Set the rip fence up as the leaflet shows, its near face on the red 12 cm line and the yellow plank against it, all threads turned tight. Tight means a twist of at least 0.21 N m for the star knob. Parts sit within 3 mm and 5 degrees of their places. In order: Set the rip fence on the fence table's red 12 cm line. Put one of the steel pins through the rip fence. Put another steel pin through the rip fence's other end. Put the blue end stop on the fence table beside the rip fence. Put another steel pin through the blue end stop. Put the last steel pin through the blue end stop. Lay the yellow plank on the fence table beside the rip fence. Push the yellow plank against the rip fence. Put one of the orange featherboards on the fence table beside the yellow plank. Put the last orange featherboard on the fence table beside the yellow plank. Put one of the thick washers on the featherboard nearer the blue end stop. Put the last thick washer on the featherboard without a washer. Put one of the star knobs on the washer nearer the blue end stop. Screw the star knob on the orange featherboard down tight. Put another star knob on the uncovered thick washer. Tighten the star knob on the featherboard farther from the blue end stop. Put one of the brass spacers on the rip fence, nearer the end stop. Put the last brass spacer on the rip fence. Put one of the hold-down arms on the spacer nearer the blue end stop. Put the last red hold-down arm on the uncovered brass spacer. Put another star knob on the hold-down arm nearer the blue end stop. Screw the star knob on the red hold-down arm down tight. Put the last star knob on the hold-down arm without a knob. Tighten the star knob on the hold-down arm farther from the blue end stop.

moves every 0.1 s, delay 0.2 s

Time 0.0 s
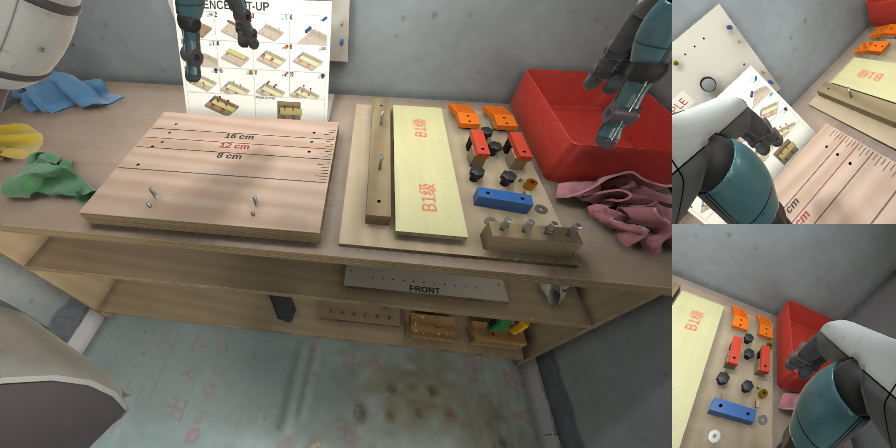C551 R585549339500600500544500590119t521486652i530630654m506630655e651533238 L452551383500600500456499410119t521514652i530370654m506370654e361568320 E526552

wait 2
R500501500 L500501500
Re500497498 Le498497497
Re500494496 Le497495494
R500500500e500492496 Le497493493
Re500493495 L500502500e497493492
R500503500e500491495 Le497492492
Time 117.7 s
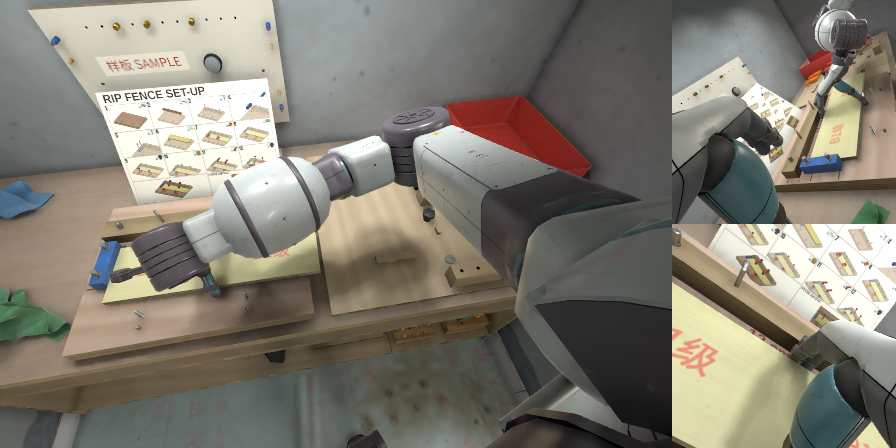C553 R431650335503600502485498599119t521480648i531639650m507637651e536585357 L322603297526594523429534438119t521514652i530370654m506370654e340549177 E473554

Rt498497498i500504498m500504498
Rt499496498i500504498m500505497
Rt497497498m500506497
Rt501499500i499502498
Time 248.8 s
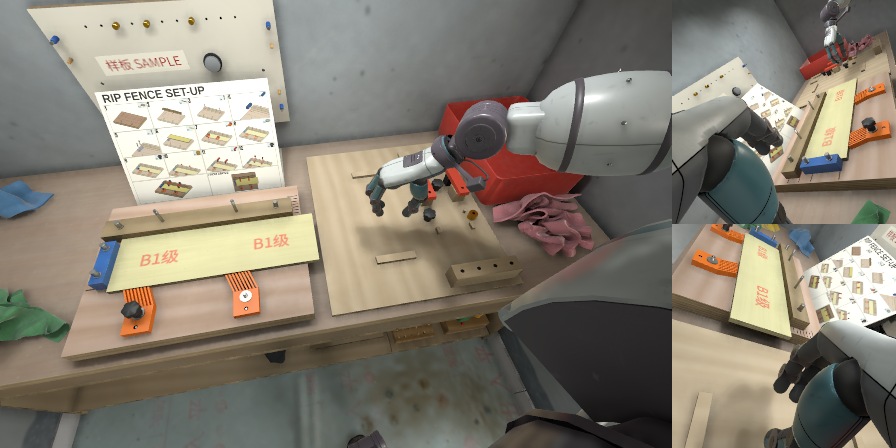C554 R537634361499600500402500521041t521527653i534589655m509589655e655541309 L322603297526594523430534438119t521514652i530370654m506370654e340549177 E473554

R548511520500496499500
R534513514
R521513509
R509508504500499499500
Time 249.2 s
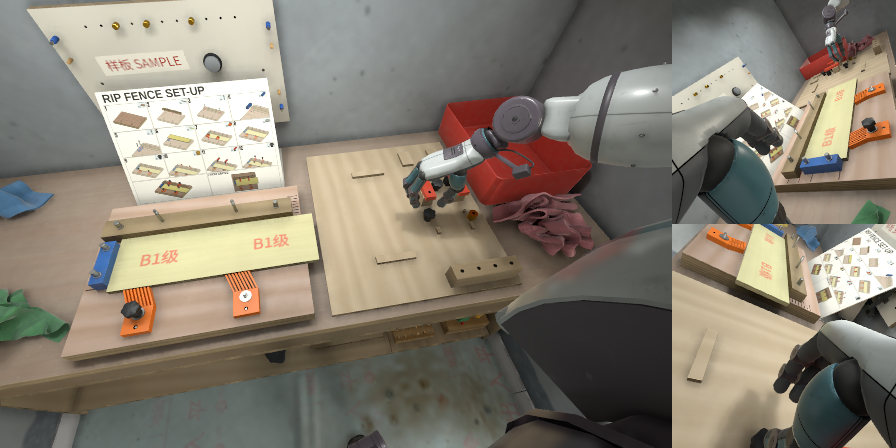C554 R559639371500600500401500515042t521527653i534589655m509589655e658534302 L322603297526594523430534438119t521514652i530370654m506370654e340549177 E473554

R502502501
hold
hold
hold
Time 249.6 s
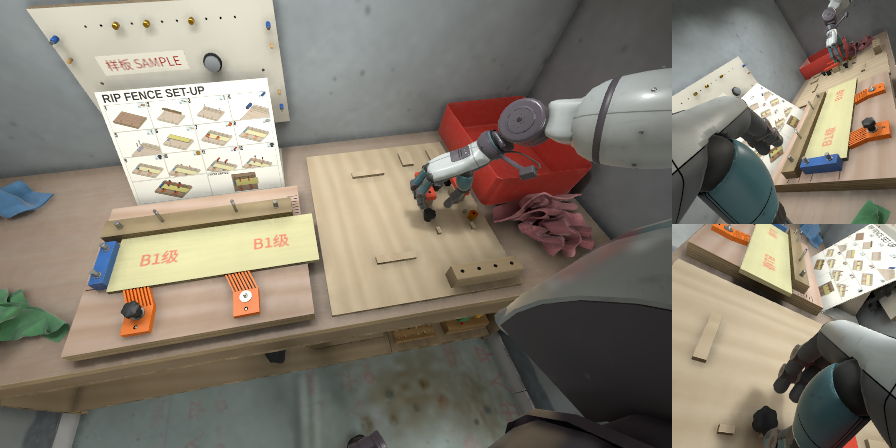C554 R563642373501600500401501514042t521527653i534589655m509589655e659534302 L322603297526594523429534438119t521514652i530370654m506370654e340549176 E473554

R499512499500500501500
R498523499
R498527500
R499523500
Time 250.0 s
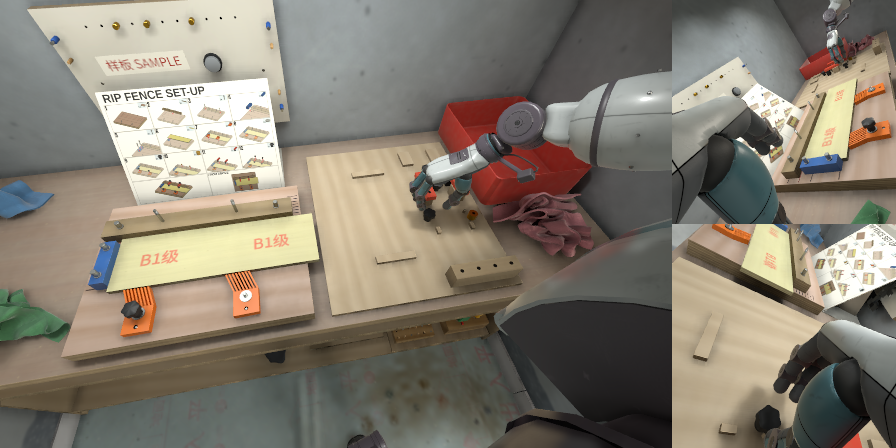C553 R563645372500600499401500514042t521527653i534589655m509589655e658535302 L322603297526594523429534438119t521514652i530370654m506370654e340549177 E473554

R500514499
hold
hold
R500500500t500501501i500497500m500498500
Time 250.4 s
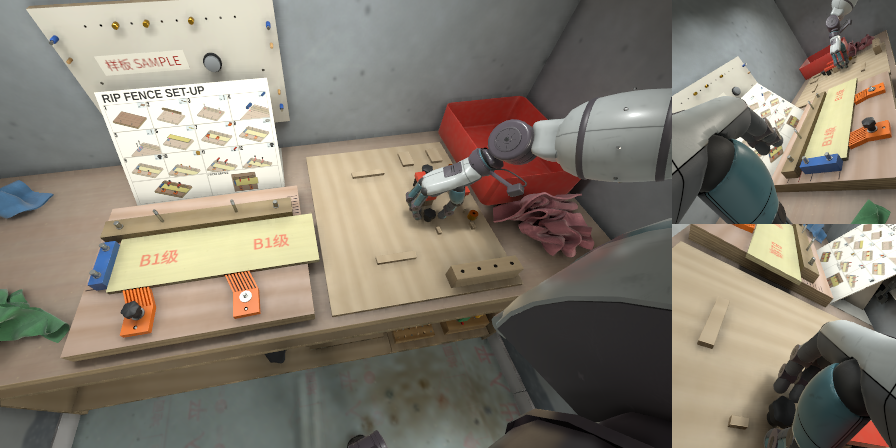C554 R562653372500600499401500514042t521527653i534589655m509589655e657539305 L322603297526594523429534438119t521514652i530370654m506370654e340549176 E473554

Rt500505501i500494500m500494500
Rt500508500i500491500m500491500
Ri500494500m500494500
Rt500505500i500494500m500494500
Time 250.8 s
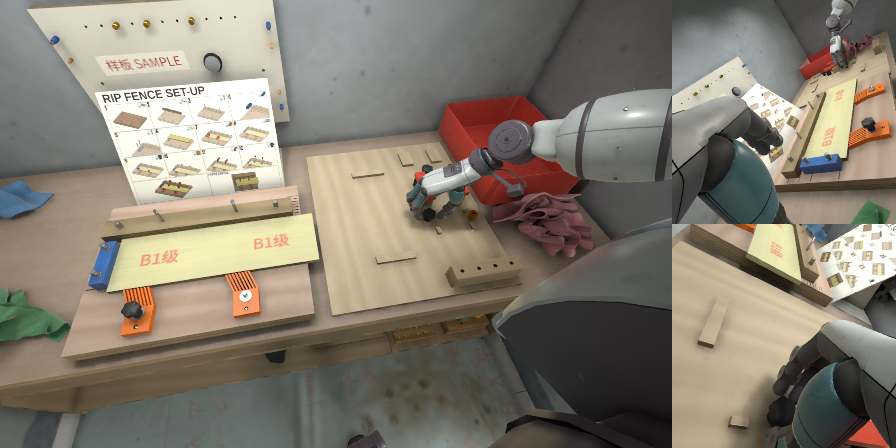C554 R562653372500600500401500514037t521529654i534586655m509587655e657539305 L322603297526594523430534438119t521514652i530370654m506370654e340549177 E473554

Rt500501499i500498499m500499499
Rt501507498i499496498m500497498
Rt501513497i499494498m500495498
Rt501514496m500494498
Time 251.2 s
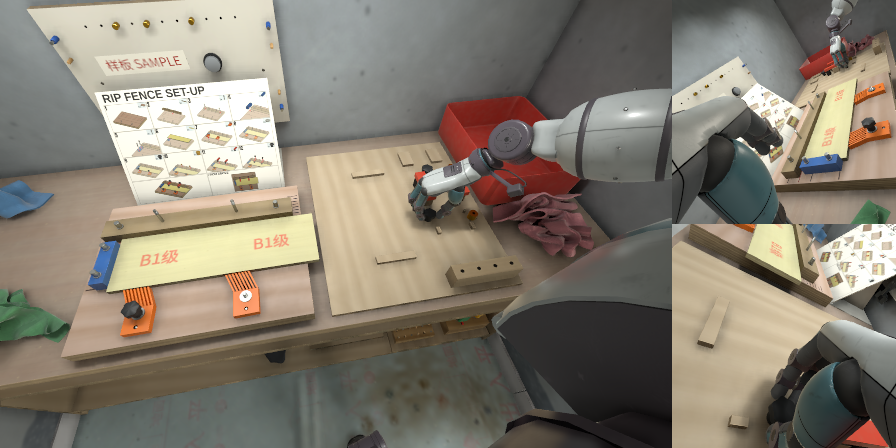C554 R562653372500600500401500514026t521533653i534579655m509580654e657539305 L322603297526594523429534438119t521514652i530370654m506370654e340549177 E473554

Rt501513497i499493498
Rt501513497i499492498m499494498
hold
hold
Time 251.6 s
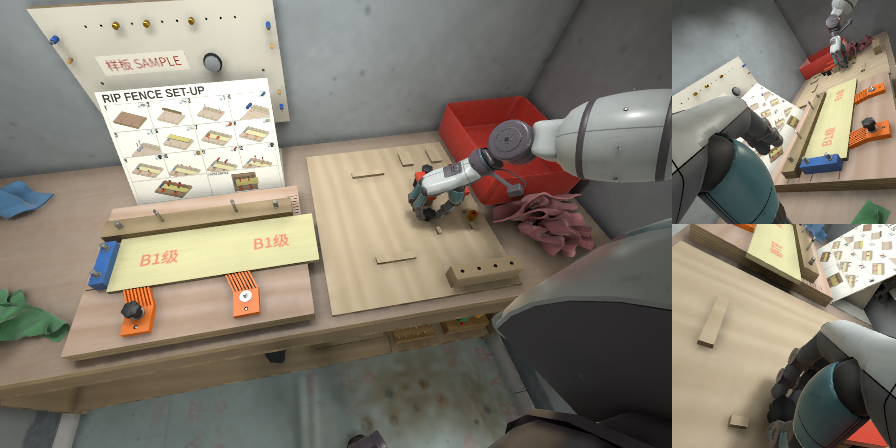C554 R562653372500600500401500514024t521535653i534579654m509580654e657539305 L322603297526594523429534438119t521514652i530370654m506370654e340549176 E473554

R500488500
R499476500
R492472496500499500500
R483476489500497500500
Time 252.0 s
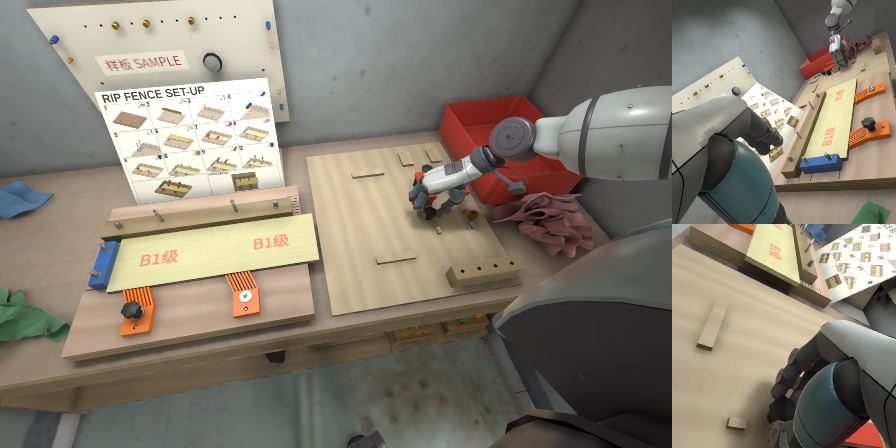C554 R562649372500600500401500514024t521535653i534579655m508579654e657538305 L322603297526594523429534438119t521514652i530370654m506370654e340549176 E473554

R466480482500493500500
R450483474499490500500
R441486470499489500500
R439488468500488500500
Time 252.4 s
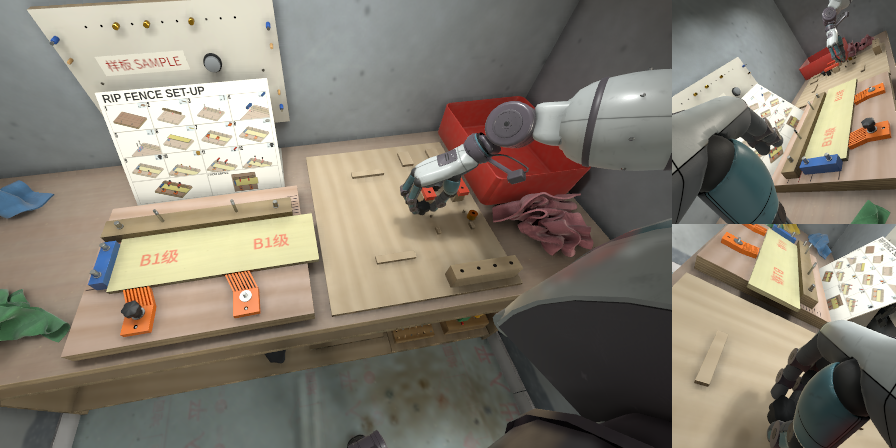C553 R552639367500600500400500507023t521535653i534579655m508579654e657536304 L322603297526594523429534438119t521514652i530370654m506370654e340549177 E473554

R439489467500488501500
R439490467500488501500e475525533
R439492467500488501500e469525537
R435493466500487500500e462528542
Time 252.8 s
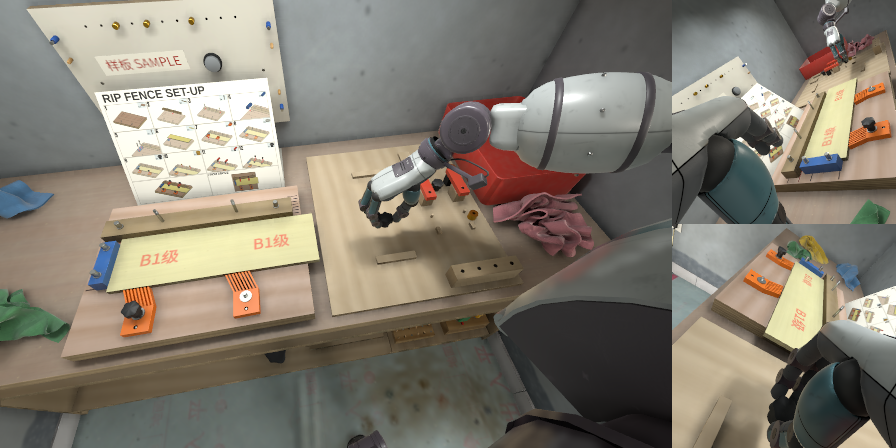C554 R526634352500600500401500489023t521535653i534579655m508579654e651546314 L322603297526594522429534438119t521514652i530370654m506370654e340549177 E473554

R436495465499488500500e457531542
R438496467499488501500e453530540
R439497467500488501500e447530539
R439496467500488501500e441528537
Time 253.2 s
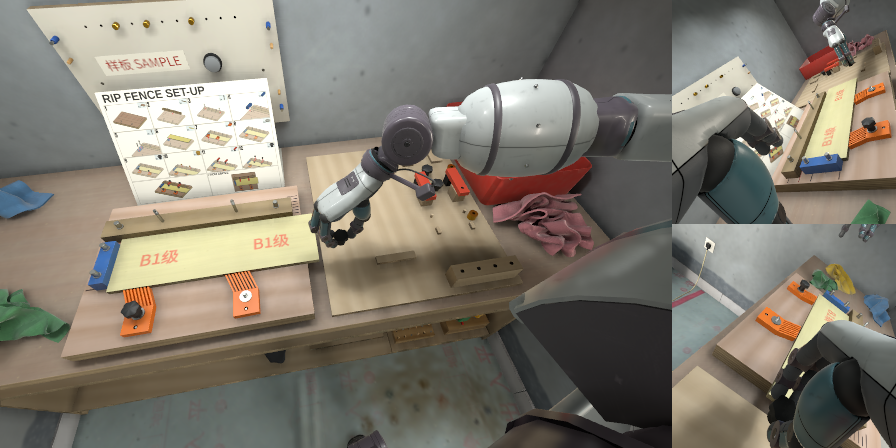C554 R499632338500600500404500472023t521535653i534579655m508579654e636557330 L322603297526594522429534438119t521514652i530370654m506370654e340549176 E473554

R439499466500488501500e435528534
R439501467500488501500e432526531
R442504469500489500500e432523526
R448506473500490500500
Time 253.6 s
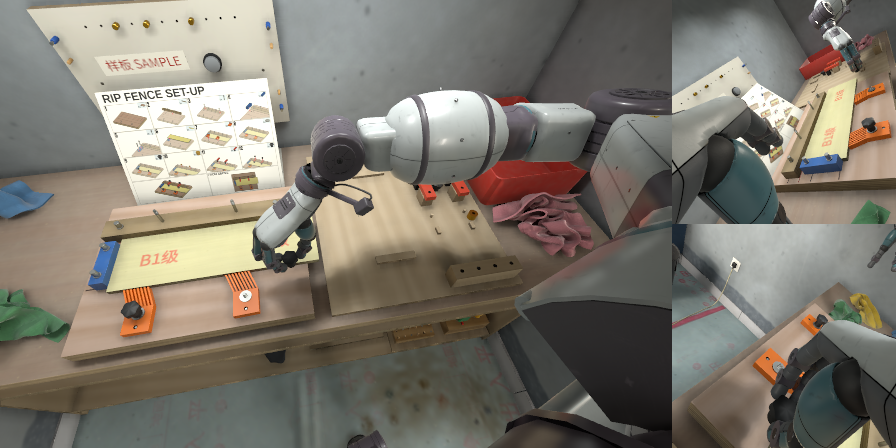C554 R473631324500600500411499454023t521535653i534579655m508579654e610570347 L322603297526594522429534438119t521514652i530370654m506370654e340549177 E473554

R462509479500493501500
R477511486500495501500
R490509494
R498506498
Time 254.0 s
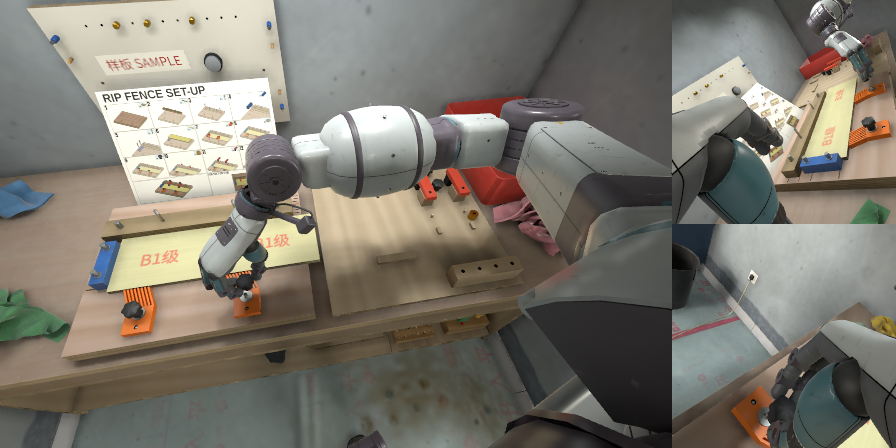C554 R454634313500600500418500443023t521535653i534579655m508579654e585579356 L322603297526594522430534438119t521514652i530370654m506370654e341549176 E473554

R501504500
hold
hold
hold
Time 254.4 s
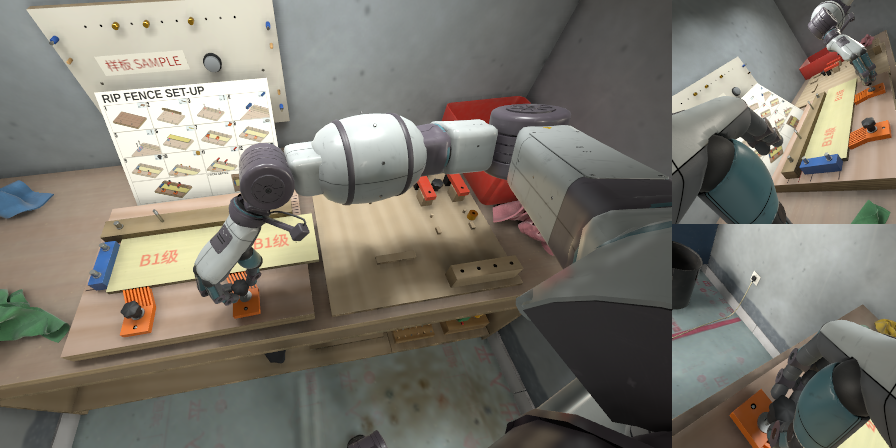C554 R452637312499600500418499442023t521535653i534579655m508579654e581581356 L322603297526594523429534438119t521514652i530370654m506370654e340549176 E473554

Re499493503
Re498483507
R499499500e497477509
Re497475509
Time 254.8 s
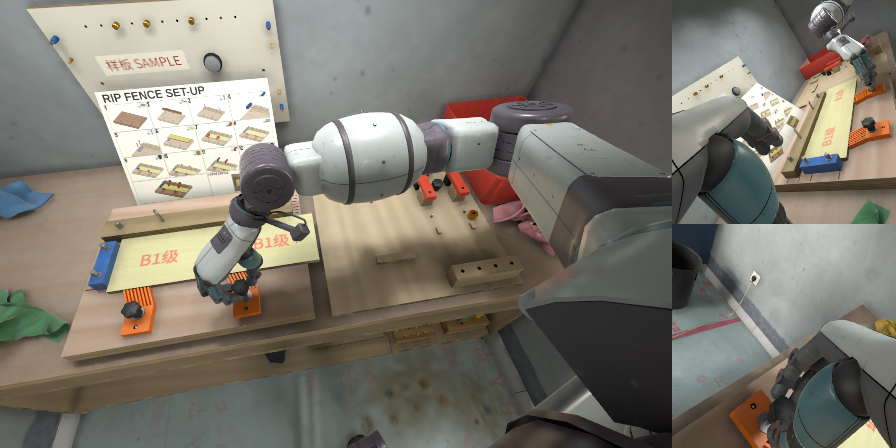C554 R452637312500600500418499442023t521535653i534579655m508579654e581580356 L322603297526594523429534438119t521514652i530370654m506370654e340549176 E473554

Re496475508
Re496476508
Re496476508
Re495477507
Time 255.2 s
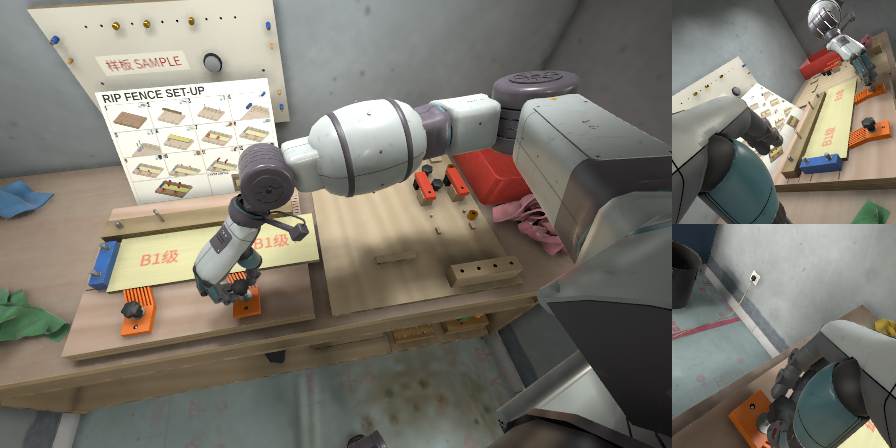C554 R451637312499600500418499442023t521535653i534579655m508579654e579570360 L322603297526594523430534438119t521514652i530370654m506370654e340549177 E473554

hold
hold
hold
hold
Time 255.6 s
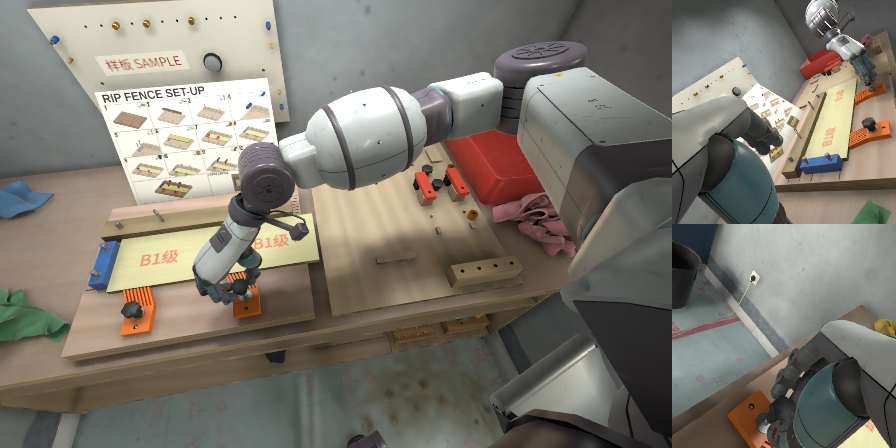C554 R451636312499600500418499442023t521535653i534579655m508579654e578561362 L322603297526594523430534438119t521514652i530370654m506370654e340549177 E473554

hold
R501502500
R501504501499500500500
R501505501e501500500
R501504500
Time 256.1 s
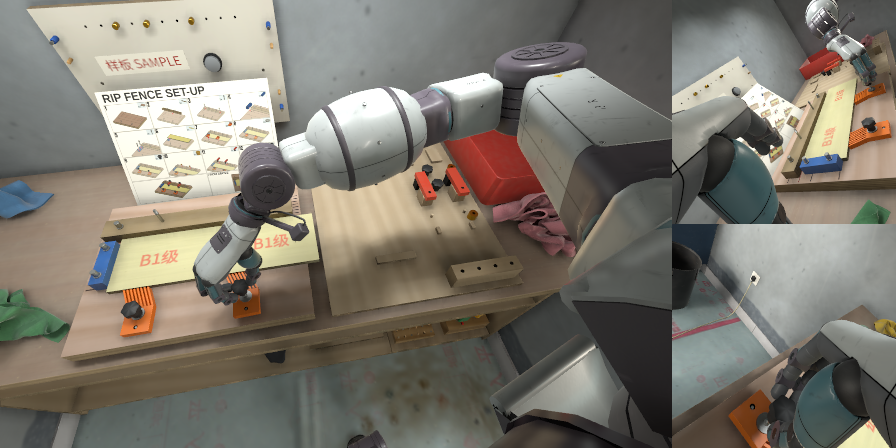C554 R452637312499600500418499442023t521535653i534579655m508579654e578562362 L322603297526594523429534438119t521514652i530370654m506370654e340549177 E473554

R500504500
R500505500
R500505500t503513497i498491498
R500504500
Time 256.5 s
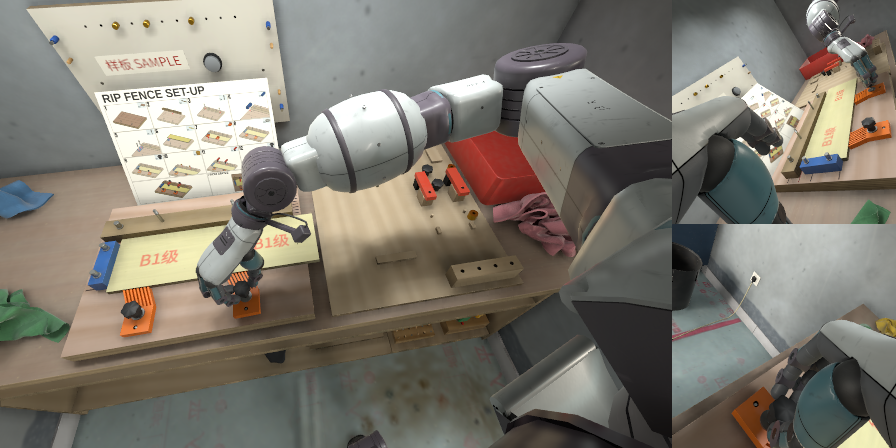C554 R452639312499600499418499442023t521535653i534579655m508579654e578562362 L322603297526594523429534438119t521514652i530370654m506370654e340549176 E473554

R500503500
hold
hold
R501500500500514500500e512519492
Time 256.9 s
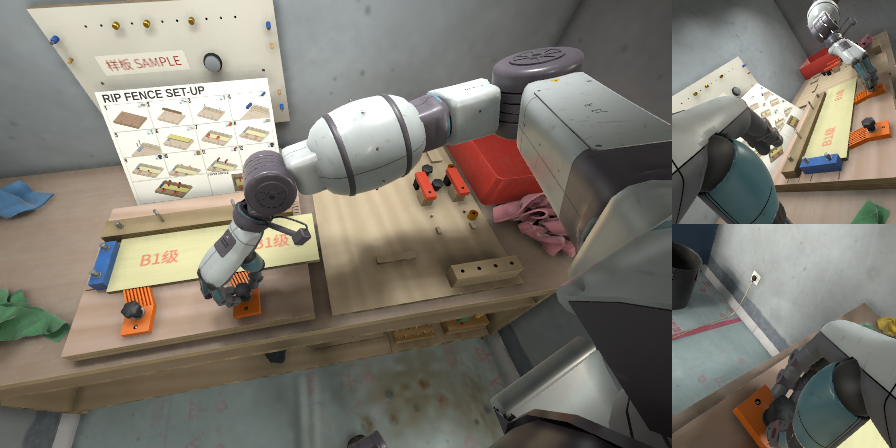C554 R452640312499600499418499442023t522535653i534579655m508579654e578563362 L322603297526594523429534438119t521514652i530370654m506370654e340549176 E473554

R501501499500529499500t502520494i498487496m500491497e522538484
R501501500501536499500t503527491i498484494m500489495e520539483
R501501500501537500500
R501501500501538500500
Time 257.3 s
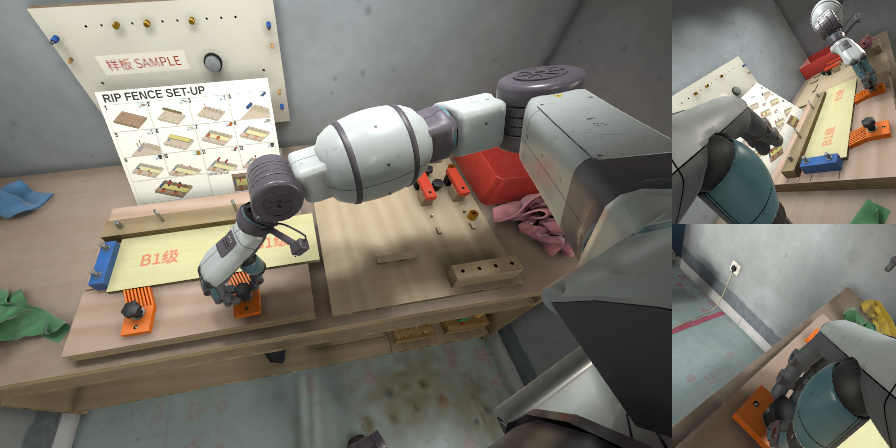C554 R452641312500600498411499454023t522535653i534579655m508579654e583571359 L322603297526594523430534438119t521514652i530370654m506370654e341549177 E473554

R501500500501540500500t505527491i497484495m500488496
R501500500501544500500
R500500500501548500500e474543486
R500500500502550500500t504526491
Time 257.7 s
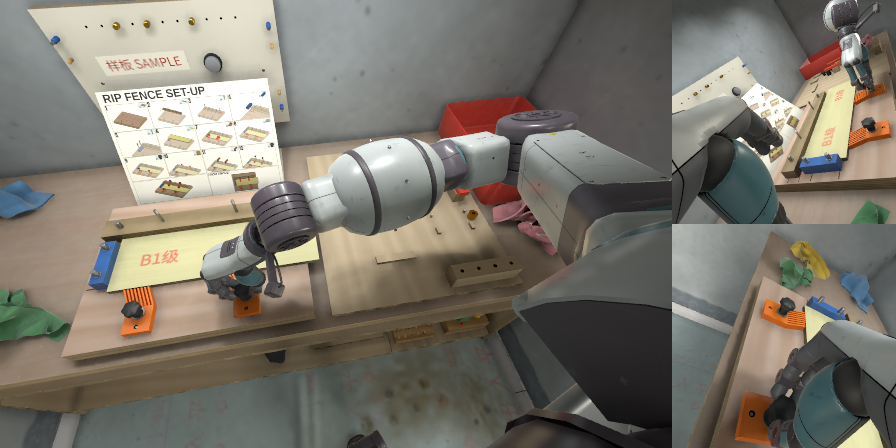C554 R452641312500600499400500507022t521537652i534578654m509579654e585585353 L322603297526594523430534438119t521514652i530370654m506370654e340549177 E473554

R500500499502548499500t503520494i497487496m499491497e452537489
R500500499501534499500t501508498i499495499m500497499e460521495
R500500500501519499500t499500500i501500500m500501500
R501500500501512499500t501500500i500501500
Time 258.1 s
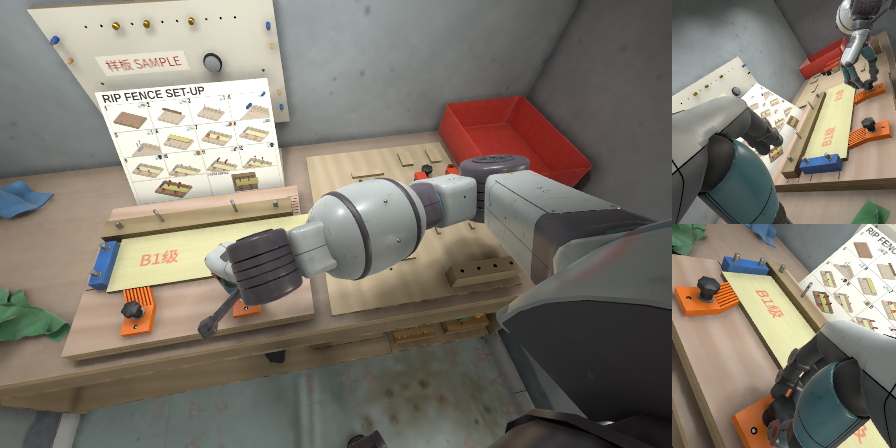C554 R451640312499600499435500576022t522536653i534579655m509579654e571603347 L322603297526594523429534438119t521514652i530370654m506370654e340549177 E473554

R501500500501510499500t501500500i500501500m500501500
R500501500501509499500i499501500m500501500
R500501500500509499500t500498500i500502500m500503500
R500500500500510499500t500495500i500506500m500505500e488506497
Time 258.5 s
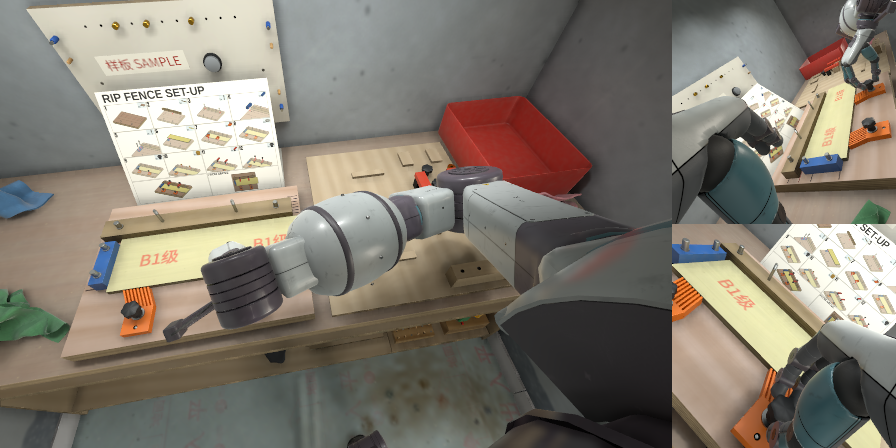C554 R452640312499600500454500589026t521534653i535581655m509580655e563607345 L322603297526594523429534438119t521514652i530370654m506370654e340549176 E473554

R500500499500510500500t500494500i499507499m500505500
R499500499501509500500t500497500i499503499
R498500498500509500500e482485512
R499500500t500501500i500499500e481455532
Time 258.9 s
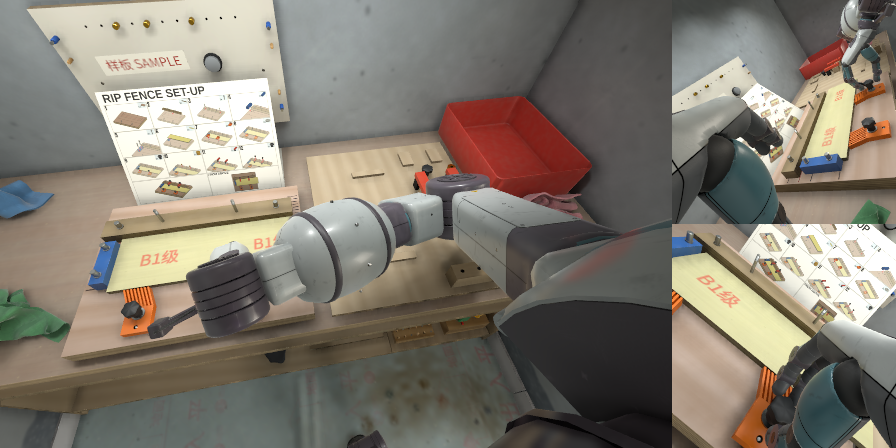C554 R452640312499600500467500594035t521530653i534586655m509585655e559610343 L322603297526594523429534438119t521514652i530370654m506370654e340549177 E473554

R500500503500483499500e508442536
R501501503500458499500
R503499501499447500500e557450519
R504498500499446500500
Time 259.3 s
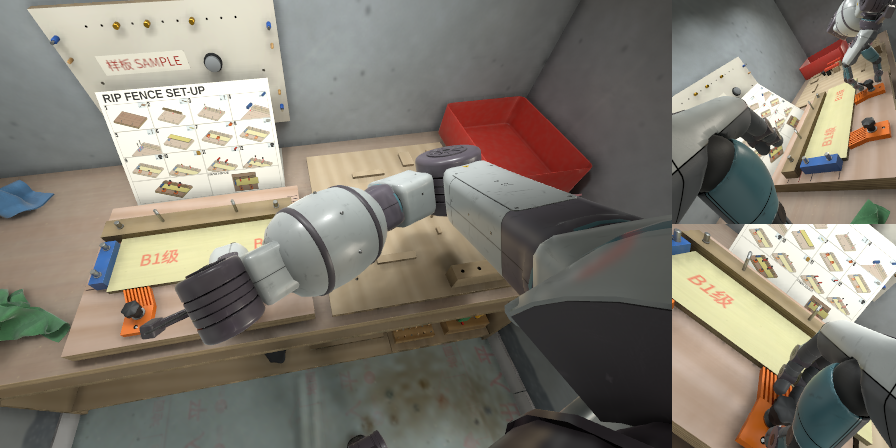C554 R452641312500600500465500594037t521530653i533587654m509586655e556597352 L322603297526594523430534438119t521514652i530370654m506370654e341549177 E473554

R502498500499448501500e548452509
R500499500498450501500
R499499502498454501500
R500500502497460501500e508458509
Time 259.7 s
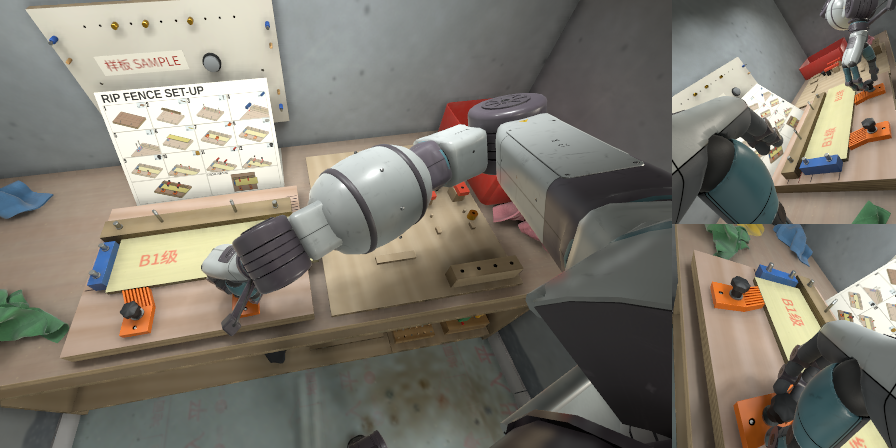C554 R452641312501600501410500543036t521530653i534586654m509586655e575577359 L322603297526594523429534438119t521514652i530370654m506370654e340549176 E473554

R500499502498465501500
R500498501498467501500
R499498501498469500500
R499499502499471500500
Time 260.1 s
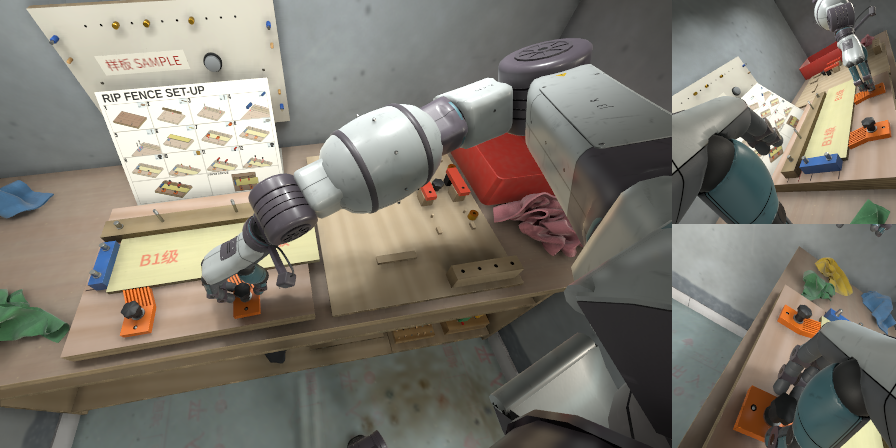C554 R452641312501600501401501483036t521530653i534586654m509586655e579559362 L322603297526594522430534438119t521514652i530370654m506370654e340549176 E473554

R499499501499471500500
R499499501499470500500t500502500i500498500m500497500e484500502
R499499501499467500500t500506500i500495500m500495500e486525499
R499500500499465500500t500504500i500492500m500495500e486543496
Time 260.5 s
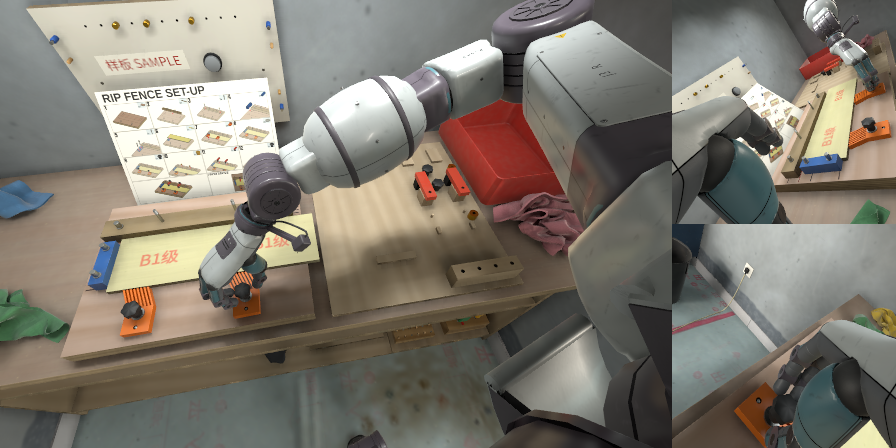C554 R453641312500600500418500443036t521530653i534586654m509586655e572547365 L322603297526594523429534438119t521514652i530370654m506370654e340549176 E473554

R500501499499461500500t500504500i500496500m500495500e477543496
R499499500500454500500t500503500i500496500m500500499
R499500500500464499500t500503500i500501500m500500499
R499500500500504499500t501509498i499495499m500493498
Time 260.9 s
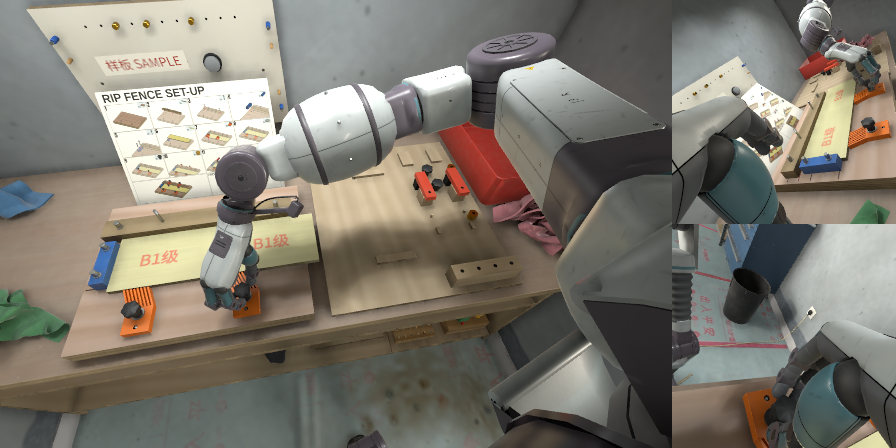C554 R452641312500600499458499409027t522534653i534581655m509582655e565561364 L322603297526594523429534438119t521514652i530370654m506370654e340549176 E473554

R500501500500537499500t501523493i498488497m499487496e534495498
R503500500500544500500t503535486i497481494m499482493
R502500500500541501500
R501500500500538500500t506532488i498482494
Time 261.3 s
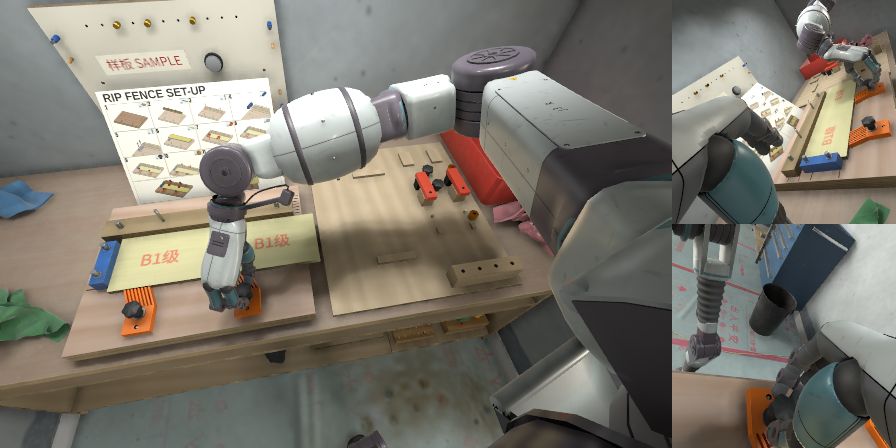C554 R452641313501600499462500408023t521536653i534580655m509579654e565563364 L322604297526594523430535438119t521514652i530370654m506370654e341549177 E473554

R501500500500536500500t506530489i498483494m499484494e529507493
R501500499500536501500t506528490i498484495m499485494e530529487
R502500499501536501500t505526491i497486495m499487495e527538484
R502500500501536501500t505524492i497487496m500488496
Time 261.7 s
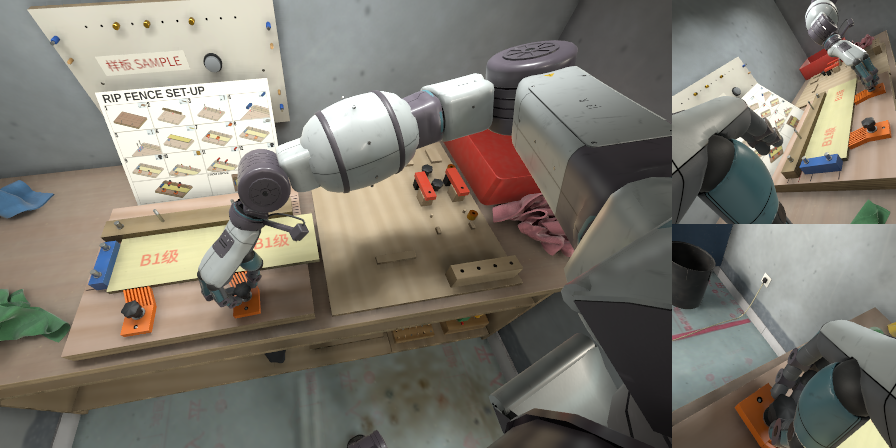C554 R452641313501600499418501442021t520537653i534579654m509579654e577563362 L322603297526594523430534438119t521514652i530370654m506370654e340549177 E473554

R501500499501536501500t505522493i498487496m500488496
R501501499501537501500t504521494i498487496m500489496
R501501499501542500500t504520494
R500500499501547500500i498488497
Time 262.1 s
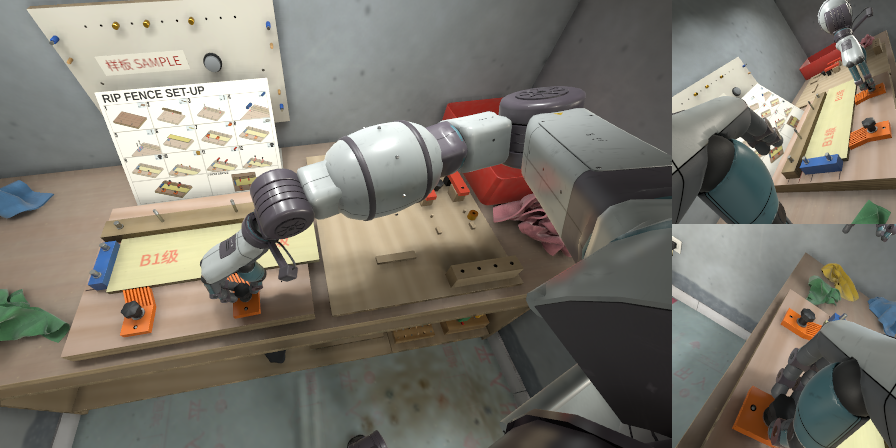C554 R452641312501600499400501491022t521537653i534580655m509579654e585577356 L322603297526594523429534438119t521514652i530370654m506370654e340549177 E473554

R500500499501550501500e469543487
R500500499501551500500
R500500499501543500500t502511497i499494498m500494498e455529492
R500500499501528500500t499500500i499500500m500501500
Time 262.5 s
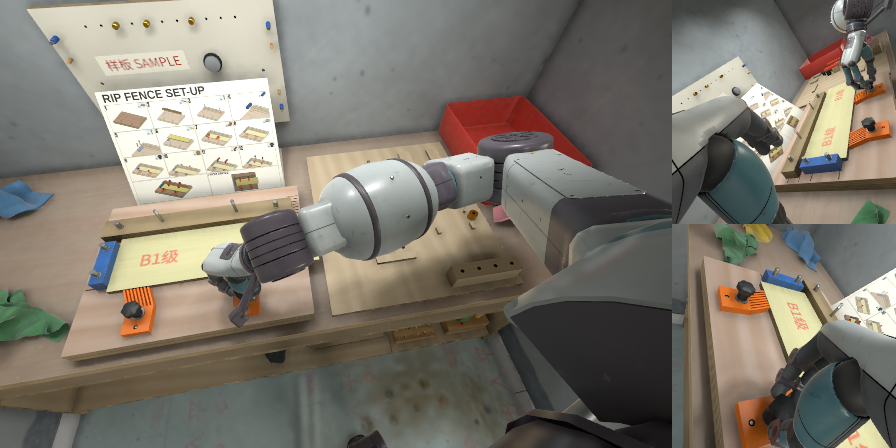C554 R452641312500600499411501546022t521537653i534580655m509579654e578594350 L322603297526594523429534438119t521514652i530370654m506370654e340549177 E473554

R500500500502517499500
R500500500501514499500t500500499i500501500m500501500
R500500500501514499500t501500500i500501500m500501500
R500500499501513500500t500499500i500501500e483510495
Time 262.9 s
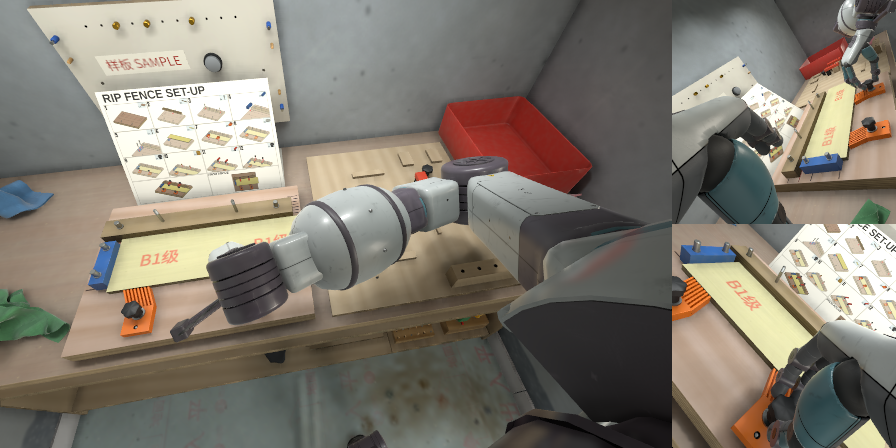C554 R452641312499600499449500586025t521535653i534581655m509580654e565604347 L322603297526594523430534438119t521514652i530370654m506370654e340549177 E473554

R500500500500513500500t500495500i500505499m500505500
R499500499500513500500i500506499m500505500e479492506
R499500500500505500500i499504500m500504500e482464524
R499499502501479499500t501499500i499501500e512448531
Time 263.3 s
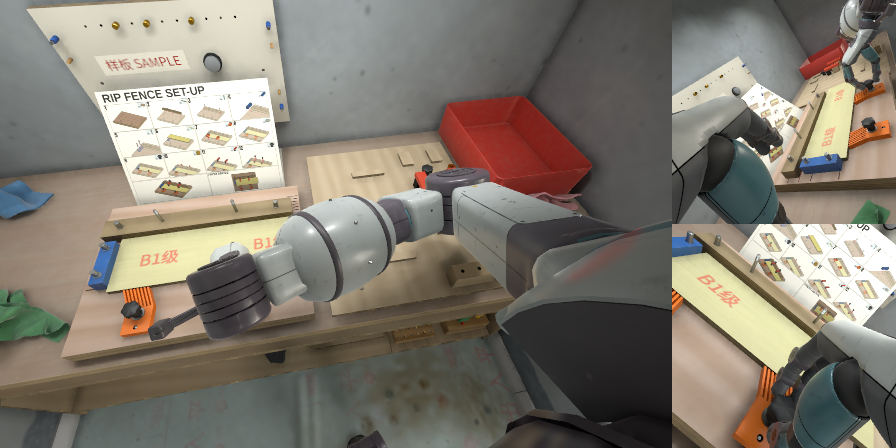C554 R452640312499600500468500595029t521533653i534583655m509582654e558609345 L322603297526594523429534438119t521514652i530370654m506370654e340549176 E473554

R501501502500456499500e544448525
R502499500499447500500i500499500
R503499500498446501500e556452512
R501498501498448501500
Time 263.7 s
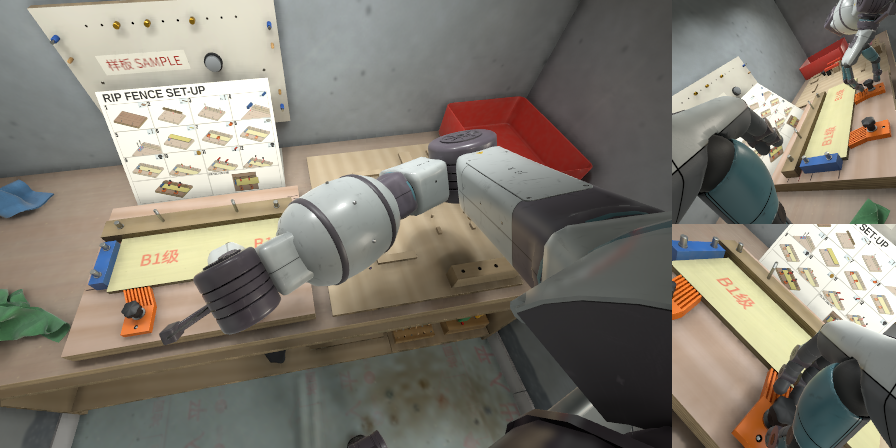C554 R452641312501600501445500584036t521530653i533587654m509586654e562591355 L322603297526594523430535438119t521514652i530370654m506370654e341549176 E473554

R500499501498450501500e533452508
R499499501498455501500
R499498501498462501500
R500499501498465501500e496460509
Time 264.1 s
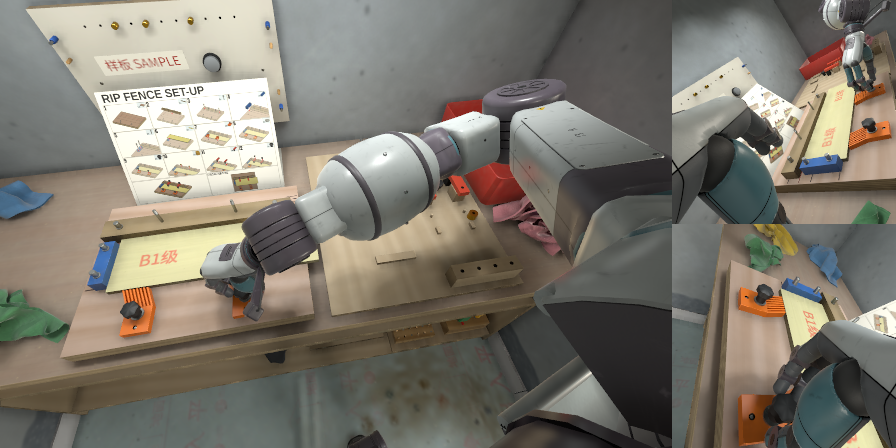C554 R452641312501600501403501522036t521530653i534586655m509586654e579571360 L322603297526594523429534438119t521514652i530370654m506370654e340549176 E473554

R500499501498467501500
R499498502498470501500
R499500501499471500500
R499499501499471500500t500499500
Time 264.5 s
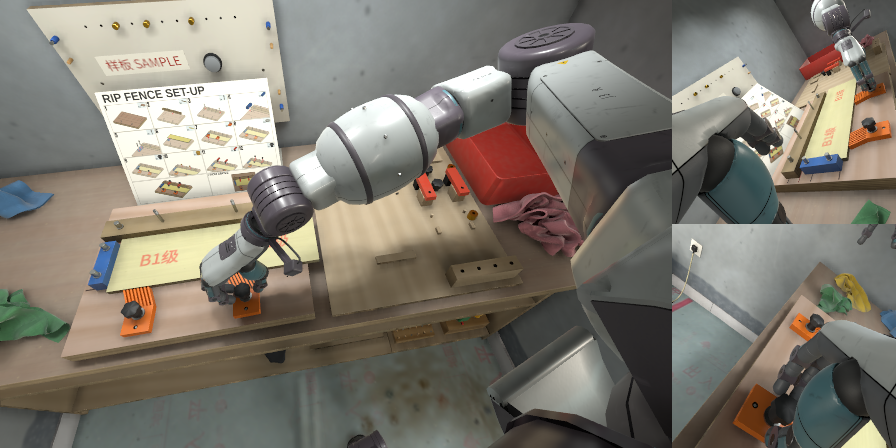C554 R452641312501600501405501469036t521530653i534586655m509586654e577555364 L322603297526594523429534438119t521514652i530370654m506370654e340549177 E473554

R499499501499470500500t500503500i500496500m500496500e485507502
R498499500499467500500t500506500i500495500m500495500e487531499
R499500499499464500500t500509500i500495500m500495500e485545496
R499500500499459500500t500503500i500495500m500495500e473538497
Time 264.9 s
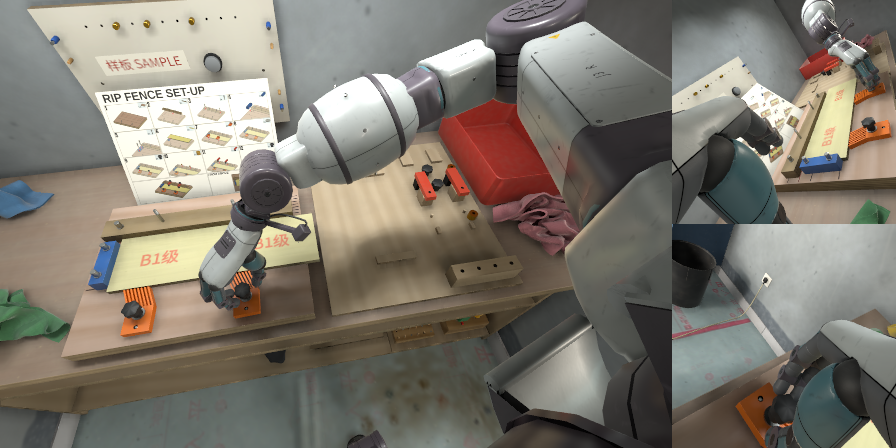C554 R452641313501600500423500437036t521530653i534586655m509586654e571550366 L322603297526594523429534438119t521514652i530370654m506370654e340549177 E473554

R499500500500451500500t500498500i500495500m501500500
R498500500500471500500t501510497i499494498m500493497
R499500500500513499500t502526492i498489496m499487494
R501500501500540499500t503537486i498484494m499483493e537495497
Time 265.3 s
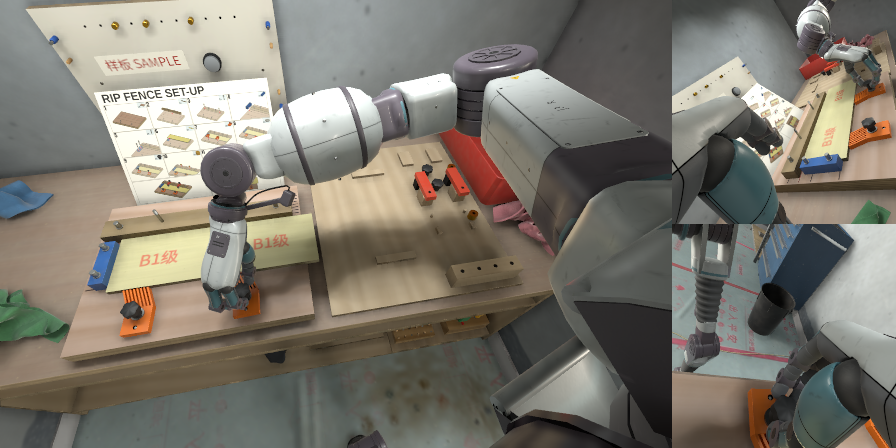C554 R452641312499600500479499402026t522535653i534580655m509581655e559564364 L322603297526594522429534438119t521514652i530370654m506370654e340549176 E473554

R502500500500543501500m499485494
R502500500500539501500i497483494m499484493
R501500500500538500500t504533487m499483493
R500500499500537500500t505530489i497484495m500484494e530512491
